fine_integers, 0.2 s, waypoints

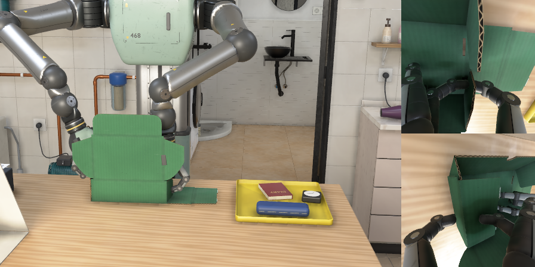R 500 -101 65, 0 43 -90, -2 90 43, 38, tips 0 -30 129, 23 101 131, 0 26 125, -23 103 129. L 519 115 18, 3 9 -100, 0 100 9, 0, tips 0 11 129, 23 -91 138, 0 -6 131, -23 -86 140. Base. Camera 2025 313 595, -97 -7 -25, -7 100 1
49963,-10054,6494,-254,30625,6842,3798,0,-2988,12898,2303,10082,13083,0,2580,12483,-2303,10285,12900,51940,11539,1799,73,31104,1472,0,0,1093,12879,2303,-9128,13847,0,-556,13064,-2303,-8593,14009,0,0,0

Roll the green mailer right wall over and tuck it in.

49938,-9859,4899,-235,30998,5478,4512,0,-2934,12830,2303,10292,12944,0,3183,13690,-2303,10284,12888,51807,11836,-9,-179,31199,3021,0,0,-571,11668,2303,-8877,13984,0,2186,10789,-2303,-8227,14248,-2,9,1
